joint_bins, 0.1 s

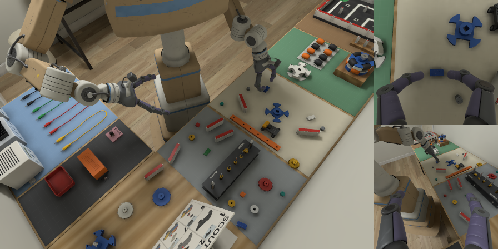R joints 39 45 -42 106 -73 16 135, 303 -117 240, -15 82 -55, 98 8 -15, 126, tips 0 -74 146, 0 74 147. L joints -32 -3 -2 119 35 -58 86, 237 354 30, 38 24 -89, 52 -85 0, 43, tips 0 30 130, 0 -30 130. Torso joints 635. Base. Camera 827 -110 865, -52 7 -85, 26 96 -8

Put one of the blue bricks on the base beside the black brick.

128 128 128 128 128 128 128 255 128 128 128 128 128 128 128 128 128 128 127 128 129 87 128 128 128 128 128 128 128 128 128 128
